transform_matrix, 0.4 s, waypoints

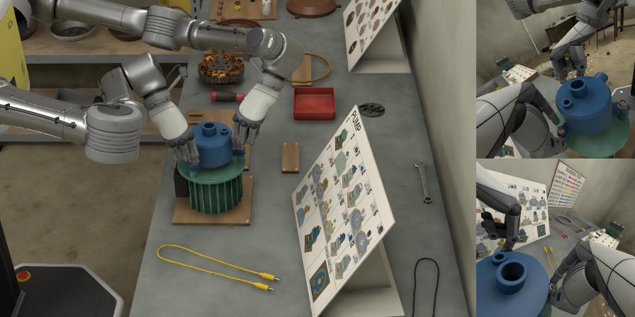R 556 -112 169, 20 6 -98, 44 -90 3, 3, tips 16 36 134, 19 63 135, 7 48 68, -11 47 61. L 670 -50 178, -20 7 -98, 42 91 -2, 15, tips 15 -27 134, 16 -69 136, 6 -47 80, -11 -44 71. Base. Camera 797 -1570 1246, -7 80 -59, 100 6 -4
right matrix: 0.873 0.443 0.205 0.556 0.440 -0.896 0.065 -0.112 0.212 0.034 -0.977 0.169; gripper: 0.003; thumb: 0.016 0.036 0.134; index: 0.019 0.063 0.135; middle: 0.007 0.048 0.068; ring: -0.011 0.047 0.061
left matrix: -0.886 0.420 -0.196 0.670 0.414 0.907 0.073 -0.050 0.208 -0.017 -0.978 0.178; gripper: 0.015; thumb: 0.015 -0.027 0.134; index: 0.016 -0.069 0.136; middle: 0.006 -0.047 0.080; ring: -0.011 -0.044 0.071
base: 0.000 0.000 0.000

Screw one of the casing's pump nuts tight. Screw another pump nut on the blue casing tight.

right matrix: 0.362 0.925 0.116 0.555 0.907 -0.378 0.185 -0.114 0.215 0.038 -0.976 0.169; gripper: 0.009; thumb: 0.015 0.031 0.134; index: 0.017 0.064 0.133; middle: 0.007 0.048 0.069; ring: -0.011 0.047 0.060
left matrix: -0.956 0.196 -0.218 0.667 0.198 0.980 0.015 -0.050 0.216 -0.029 -0.976 0.181; gripper: 0.010; thumb: 0.016 -0.032 0.134; index: 0.016 -0.068 0.135
